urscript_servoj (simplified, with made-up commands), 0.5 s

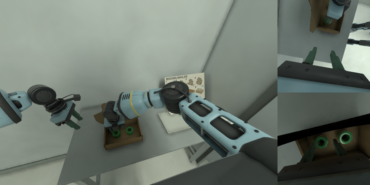R joints 100 0 -114 72 88 -64 75, 494 32 67, 10 0 -100, -1 -100 0, 60. L joints 108 48 -100 97 102 -71 -43, 494 213 206, 0 -26 -97, -100 1 0, 46. Torso joints 490. Base. Head -15 37. Camera 133 -21 628, 77 -20 -61, -25 -97 0
right: servoj([1.7482, 0.0062, -1.9896, 1.2622, 1.5309, -1.1227, 1.3115])
right: rq_move(115)
left: servoj([1.8899, 0.8311, -1.7492, 1.6983, 1.7865, -1.2474, -0.7566])
left: rq_move(149)
set_torso([0.490])
set_base([0.000, 0.000, 0.0000])
set_head([-0.2547, 0.6533])

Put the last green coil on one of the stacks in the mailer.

right: servoj([1.8603, 0.3257, -2.0334, 1.5687, 1.5154, -1.0928, 1.2807])
set_base([0.000, 0.000, -0.0002])
set_head([-0.2536, 0.6528])
